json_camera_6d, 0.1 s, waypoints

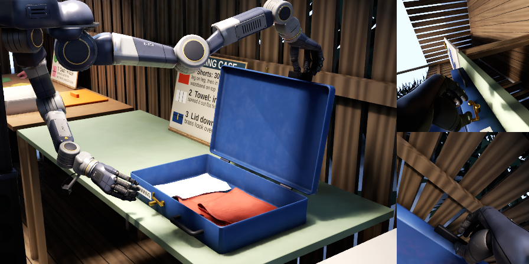R 330 -188 1607, 9 94 34, 81 -27 53, 17, tips 15 32 124, 21 62 125, 4 64 125, -13 66 121, -28 67 109. L -211 196 1604, 82 39 43, -35 -26 90, 21, tips 15 -29 124, 21 -65 126, 4 -65 125, -13 -65 122, -28 -68 109. Base. Camera 716, -1 -96 -28
{"right": {"position": [0.330, -0.188, 1.607], "rotation": [-0.583, -0.226, 0.781, 0.808, -0.268, 0.526], "gripper": 0.017, "thumb": [0.015, 0.032, 0.124], "index": [0.021, 0.062, 0.125], "middle": [0.004, 0.064, 0.125], "ring": [-0.013, 0.066, 0.121], "little": [-0.028, 0.067, 0.109]}, "left": {"position": [-0.211, 0.196, 1.604], "rotation": [-0.459, 0.885, 0.080, -0.348, -0.262, 0.900], "gripper": 0.021, "thumb": [0.015, -0.029, 0.124], "index": [0.021, -0.065, 0.126], "middle": [0.004, -0.065, 0.125], "ring": [-0.013, -0.065, 0.122], "little": [-0.028, -0.068, 0.109]}, "base": [0.000, 0.000, 0.000]}

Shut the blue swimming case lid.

{"right": {"position": [0.330, -0.188, 1.607], "rotation": [-0.583, -0.223, 0.781, 0.807, -0.271, 0.525], "gripper": 0.016, "thumb": [0.015, 0.028, 0.124], "index": [0.021, 0.060, 0.126], "middle": [0.004, 0.059, 0.126], "ring": [-0.013, 0.062, 0.121], "little": [-0.028, 0.061, 0.109]}, "left": {"position": [-0.210, 0.196, 1.605], "rotation": [-0.460, 0.885, 0.079, -0.348, -0.261, 0.900], "gripper": 0.021, "thumb": [0.015, -0.029, 0.124], "index": [0.021, -0.065, 0.125], "middle": [0.004, -0.066, 0.125], "ring": [-0.013, -0.066, 0.122], "little": [-0.028, -0.068, 0.109]}, "base": [0.000, 0.000, 0.000]}
